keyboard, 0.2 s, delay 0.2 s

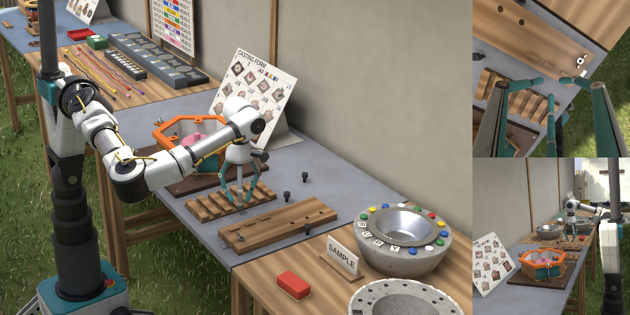R 5 1041 1678, 0 100 1, -86 0 -51, 38, tips 0 -25 200, 22 13 199, -22 12 199. Base. Camera 1138, 0 47 88, 100 1 0

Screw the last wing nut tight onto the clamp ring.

> d1 f10 s23
